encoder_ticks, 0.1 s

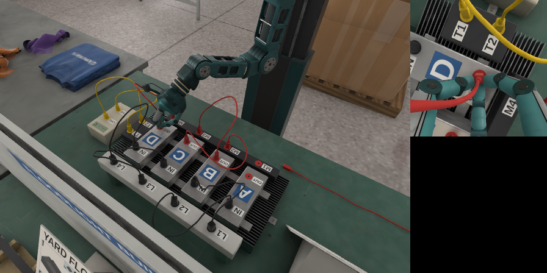R joints 25 -3 110 5 -52 154, 446 -193 127, 19 -30 -93, -97 8 -23, 5, tips 0 -15 150, 13 8 151, -2 1 150. Torso joints 811. Base. Camera 902 279 769, -57 -36 -74, -56 83 3
2333,2019,3296,2109,1455,3804,5,0,-15,150,13,8,151,-2,1,150,811,0,0,2048

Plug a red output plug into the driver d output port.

2334,2018,3293,2109,1456,3804,7,0,-16,150,14,9,150,-4,2,150,811,0,0,2048
